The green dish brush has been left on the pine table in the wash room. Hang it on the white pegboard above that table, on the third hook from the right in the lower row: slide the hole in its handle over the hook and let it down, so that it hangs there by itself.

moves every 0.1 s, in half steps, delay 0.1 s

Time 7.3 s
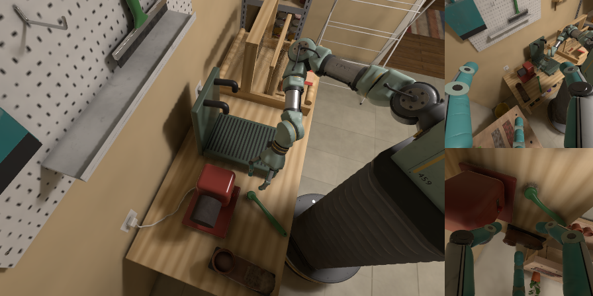C561 R538716333471587459578496437066t500459646i535520647m465520647e571639421 L602557210437548561558478578142t500582647i571459647m429459647e662595170

R489548489504540442500e455520451
R487544487504540442500
R485536485503536446500
R487530485503532452500
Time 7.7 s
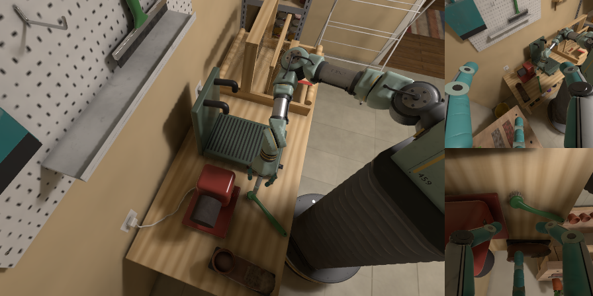C561 R536723332489593465560478423066t500459646i535520647m465520647e566642415 L602557210437548561558478578142t500582647i571459647m429459647e662595170

R489522485502526462500
R493514490502520472500
R496508494501512482500
hold
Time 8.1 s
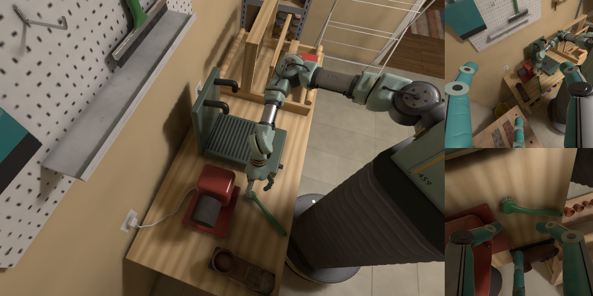C561 R535727329504594466543468416066t500459646i535520647m465520647e561645409 L602557210437548561558478578142t500582647i571459647m429459647e662595170

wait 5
R502496502
hold
R504494502
hold
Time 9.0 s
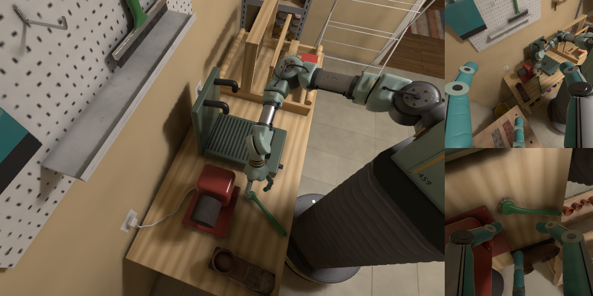C561 R535727329506594466541467415066t500459646i535520647m465520647e560645408 L602557210437548561558478578142t500582647i571459647m429459647e662595170

hold
hold
R500520504
R500542508
R497568514500502500500
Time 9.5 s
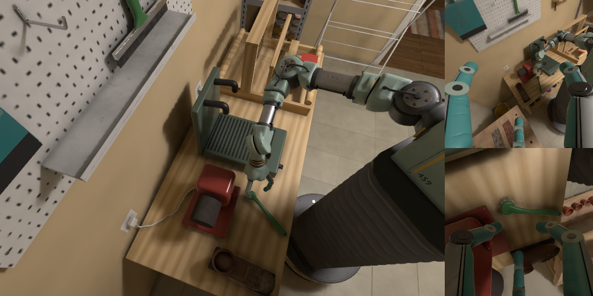C561 R535727329506594466541467415066t500459646i535520647m465520647e560645408 L602557210437548561558478578142t500582647i571459647m429459647e662595170

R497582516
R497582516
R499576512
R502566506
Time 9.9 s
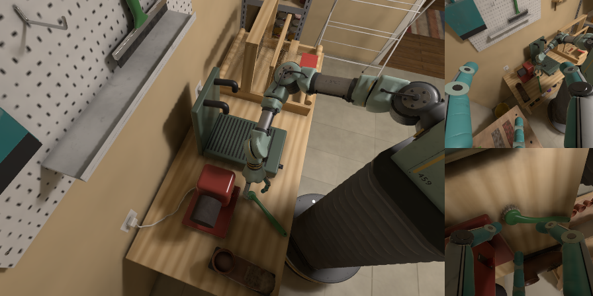C561 R534741332506594466540467415066t500459646i535520647m465520647e561652405 L602557210437548561558478578142t500582647i571459647m429459647e662595170

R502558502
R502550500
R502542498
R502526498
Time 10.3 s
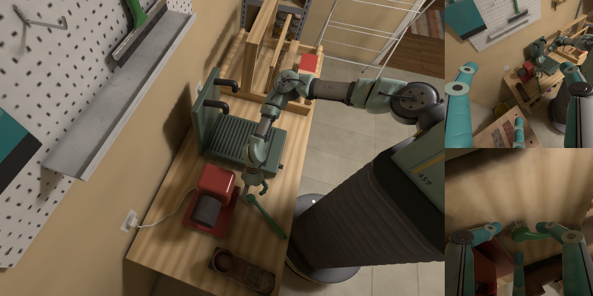C561 R534750332506594466540467415066t500459646i535520647m465520647e561656403 L602557210437548561558478578142t500582647i571459647m429459647e662595170

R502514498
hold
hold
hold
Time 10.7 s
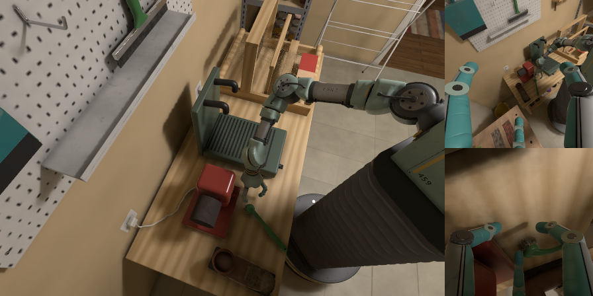C561 R534753332506594466540467415066t500459646i535520647m465520647e562658401 L602557210437548561558478578142t500582647i571459647m429459647e662595170

R504476500
R506458494
R502452472500502502500
R497460446500504500500
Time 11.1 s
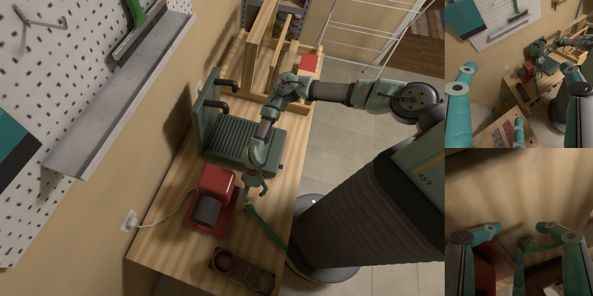C561 R534749331505594466540467414066t500459646i535520647m465520647e561656403 L602557210437548561558478578142t500582647i571459647m429459647e662595170

R493476427500504500500
R489492425500504500500
R492512443
R492528463
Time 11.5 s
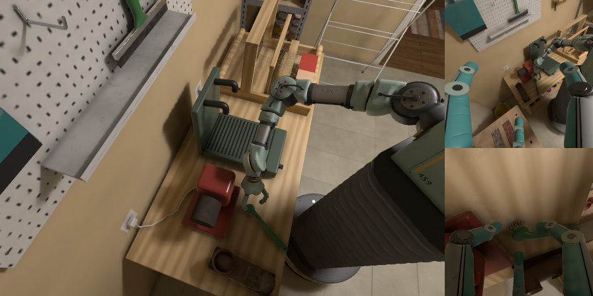C561 R532747321505594466538467414066t500459646i535520647m465520647e558657397 L602557210437548561558478578142t500582647i571459647m429459647e662595170

R497536484
R498536494
R500524500e497512482
hold
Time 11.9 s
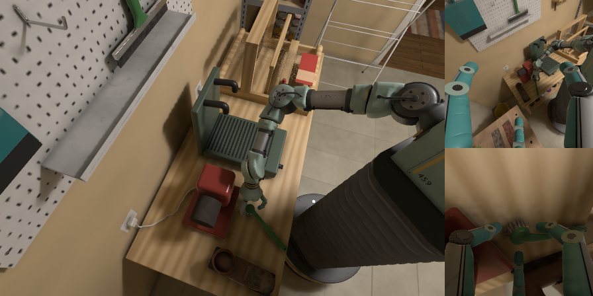C561 R532753317505594466538467414066t500459646i535520647m465520647e557662391 L602557210437548561558478578142t500582647i571459647m429459647e662595170

hold
hold
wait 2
R500502498t500505500i496498500m504498500
R500506496
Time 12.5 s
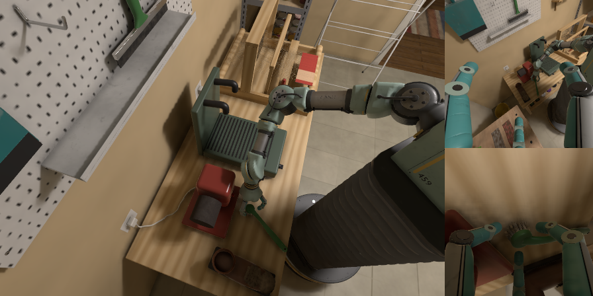C561 R531754317504594466538467414066t500459646i535520647m465520647e557662391 L602557210437548561558478578142t500582647i571459647m429459647e662595170

R500508496500498500500i496498500m504498500
R502506496t500508500i493496500m507496500
R502504498t500505500i496497500m504497500
Rt500505500i496497500m504497500
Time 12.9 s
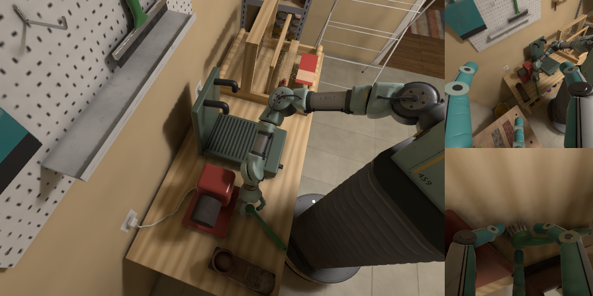C561 R531755316505594466539467414052t500467646i529517647m471517647e557663390 L602557210437548561558478578142t500582647i571459647m429459647e662595170

R502500502i498499500m502499500
Rt500507498i491495497m509495497
Rt500516494i479488491m521488491
Rt500525489i469483483m530483483
